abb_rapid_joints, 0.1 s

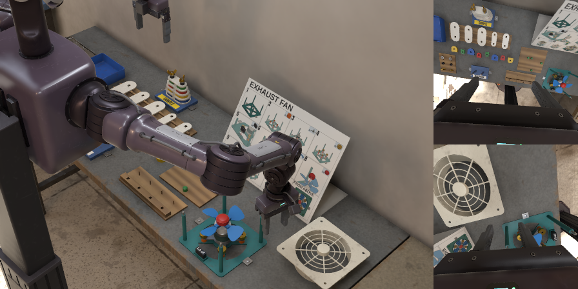R joints 74 80 -101 92 -64 -4 28, 391 -477 140, 0 0 -100, -96 28 0, 51. L joints 136 20 -124 90 -75 42 153, 510 113 467, 0 0 -100, 0 -100 0, 110. Torso joints 924. Base. Camera -576 -1173 1452, 55 52 -65, 68 -73 -1
T_ROB_R: MoveAbsJ [74.2,80.5,-100.7,92.3,-63.9,-3.6,27.6], vmax, fine, tool0;
T_ROB_R: g_MoveTo 51.0;
T_ROB_L: MoveAbsJ [135.8,19.7,-123.7,90.3,-75.1,42.2,153.2], vmax, fine, tool0;
T_ROB_L: g_MoveTo 110.0;
Set_torso [923.6];
Set_base [0.0,0.0,0.0];

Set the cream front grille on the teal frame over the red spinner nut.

T_ROB_R: MoveAbsJ [78.6,74.0,-105.3,75.5,-63.6,3.3,14.5], vmax, fine, tool0;
T_ROB_L: MoveAbsJ [135.7,19.9,-123.7,90.4,-75.0,42.1,153.2], vmax, fine, tool0;
Set_base [-0.1,0.0,0.0];
